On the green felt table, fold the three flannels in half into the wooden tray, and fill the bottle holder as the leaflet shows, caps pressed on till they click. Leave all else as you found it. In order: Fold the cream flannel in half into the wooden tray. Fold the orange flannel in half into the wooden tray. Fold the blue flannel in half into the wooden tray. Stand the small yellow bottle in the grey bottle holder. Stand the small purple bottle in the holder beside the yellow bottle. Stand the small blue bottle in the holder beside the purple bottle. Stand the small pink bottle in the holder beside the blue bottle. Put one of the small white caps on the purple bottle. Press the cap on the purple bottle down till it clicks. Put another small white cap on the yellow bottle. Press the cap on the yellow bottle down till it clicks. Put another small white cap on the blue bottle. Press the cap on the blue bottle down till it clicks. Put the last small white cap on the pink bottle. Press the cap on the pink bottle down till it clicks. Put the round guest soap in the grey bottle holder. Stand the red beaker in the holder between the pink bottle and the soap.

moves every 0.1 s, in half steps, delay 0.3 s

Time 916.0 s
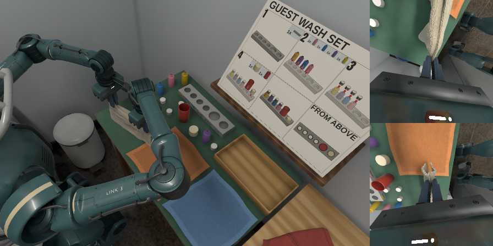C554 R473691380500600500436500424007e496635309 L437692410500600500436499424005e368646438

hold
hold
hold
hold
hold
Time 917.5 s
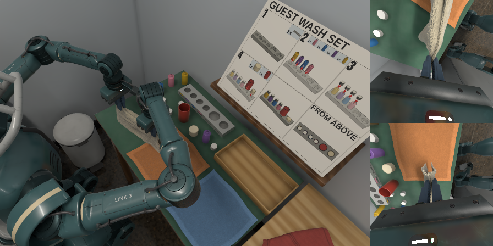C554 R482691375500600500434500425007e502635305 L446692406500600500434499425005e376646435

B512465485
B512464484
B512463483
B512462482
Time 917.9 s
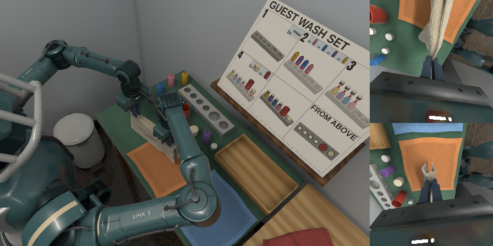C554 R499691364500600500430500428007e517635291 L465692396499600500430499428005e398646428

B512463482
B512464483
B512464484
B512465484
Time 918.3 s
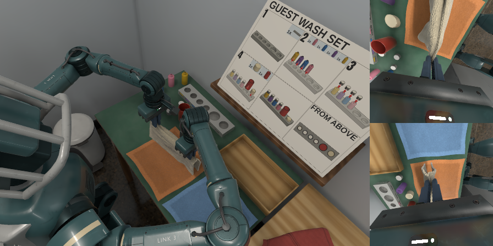C554 R515691352500600500427500432007e528635280 L483692386499600500427499432005e415646422

B511468485
B510471486
B508474488
B507478490
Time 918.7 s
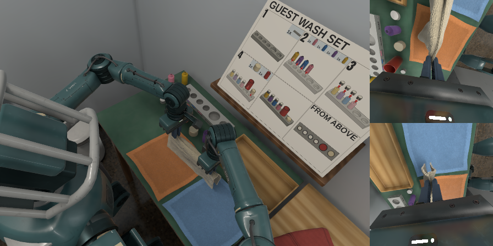C554 R533691337500600500423500436007e544635263 L503692373499600500424499436005e440646412

B506482491
B505486493
B504490495
B502495498
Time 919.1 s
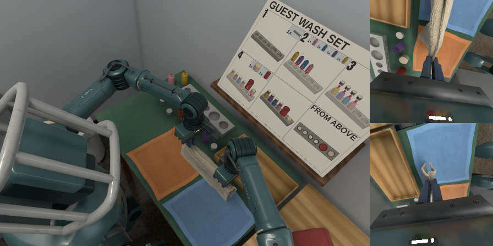C554 R542691329500600500422500438007e550635255 L513692365499600500422499438005e450646407

hold
hold
hold
hold
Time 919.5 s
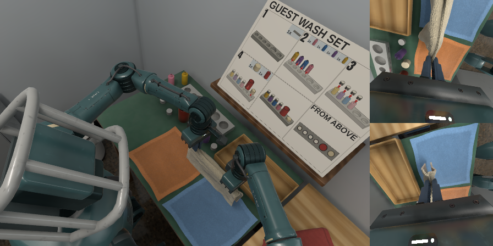C554 R546691325500600500421500439007e554635251 L517692362499600500421499439005e456646404

R500500500500500500500 L500500500500500500500
hold
hold
hold
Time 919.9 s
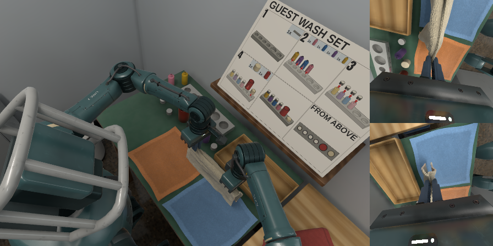C554 R546691326500600500421500439007e553635251 L517692363499600500421499439005e456646404

hold
hold
hold
hold
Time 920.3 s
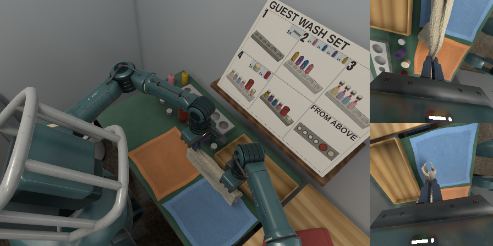C554 R546691326500600500421500439007e554635251 L517692363499600500421499439005e456646404

hold
R507500497502500497500 L506500499502500497500
R512500496504500493500 L512500496504500493500
R515500496506500492500 L515500496507502493500
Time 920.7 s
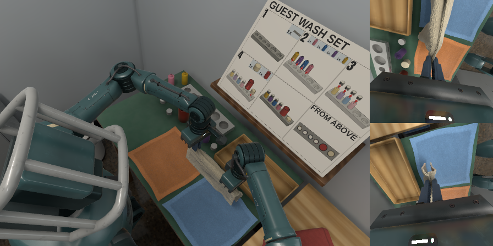C554 R546691326500600500421500439007e554635251 L517692363499600500421499439005e456646404

R517500497506502492500 L517500497508502491500
R519500496507502490500 L518500498507500490500
R521500497508500488500 L521500497508500488500
R522500496509500489500 L522498496509500489500
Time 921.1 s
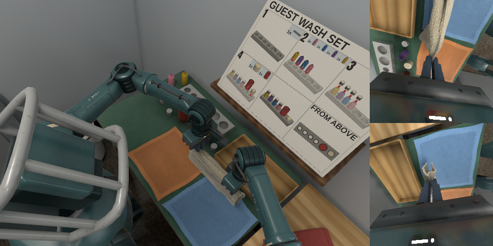C554 R548691325504600503421505439007e553635249 L520692362504600503421505439005e457646403

R525500495511500488500 L525498495511500488500
R528500497510500485500 L528498497512500486500
R529498500511500483500 L530500498511500483500
R532498499513500484500 L532500499512500482500
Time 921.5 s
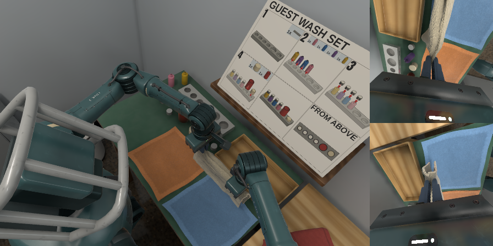C554 R553691324512599510422515440006e553636245 L525692361512599509422515440005e458645401

R534500499514500483500 L533500501515500481500
R535500502515500481500 L537498503515500481500
R537500505516502479500 L537498505516500479500
R538500508517502478500 L538500508517500478500
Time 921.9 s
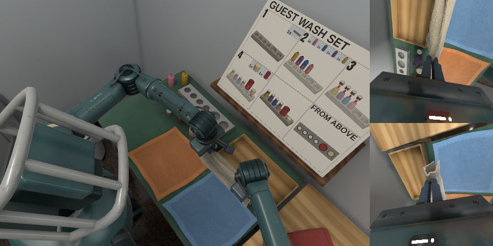C554 R560691324523596518424530442006e553637240 L531692361524595518425530441005e461644399

R538500508517500478500 L539500507518502476500
R541500508518500476500 L539500509518500476500
R541500510519500474500 L540500512519500474500e511496488
R542504513520500473500 L540502512519500474500e509498489
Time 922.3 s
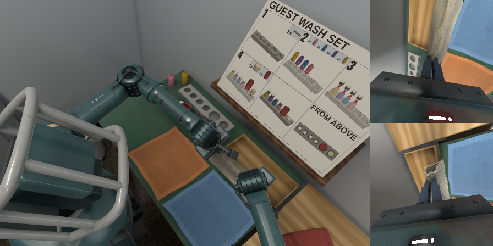C554 R568691325538588529430548447006e553640235 L540692362538588529431548446005e463643397

R541506515519500474500 L540504512519500474500e509500489
R539506517517500478500 L539506517517500478500
R538506518515500481500e502512504 L537506520515500481500
R536508522513500484500e503506509 L536508522511500483500
